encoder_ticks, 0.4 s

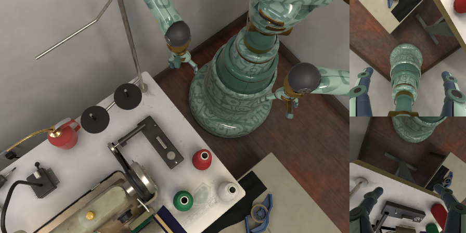R joints 17 109 -33 141 88 -54 -35, 245 -273 147, 9 13 -99, 20 97 15, 65, tips 0 -37 97, 0 38 97. L joints 93 22 -81 108 -89 99 -4, 350 -2 219, 0 0 -100, 0 -100 0, 83, tips 0 50 96, 0 -49 97. Torso joints 354. Camera 653 -252 1004, -28 -3 -96, -12 99 0
2237,3283,1671,3648,3050,1433,1650,65,0,-37,97,0,38,97,3105,2297,1131,3278,1033,3172,2003,83,0,50,96,0,-49,97,354

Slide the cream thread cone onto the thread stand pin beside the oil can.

2223,3045,1741,3598,2854,1422,1971,52,0,-31,97,0,25,96,3088,2488,1155,3417,1050,3180,1952,83,0,50,96,0,-49,97,354
